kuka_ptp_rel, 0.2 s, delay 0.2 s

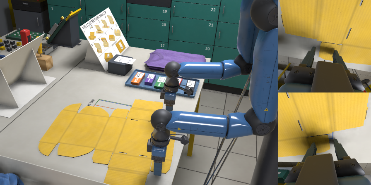R joints -13 -12 103 4 -90 13, 353 -140 23, 0 7 -100, 0 -100 -7, 60. L joints 4 -13 104 4 -92 -4, 354 220 23, -1 -7 -100, 0 -100 7, 60. Torso joints 815. Base. Camera 285 1116 877, 14 -85 -51, -98 -18 2

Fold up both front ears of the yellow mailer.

R: PTP_REL {A1 -0.15, A2 0.32, A3 -0.61, A4 0.00, A5 0.20, A6 0.14}
L: PTP_REL {A1 0.01, A2 0.25, A3 -0.53, A4 0.01, A5 0.19, A6 -0.02}
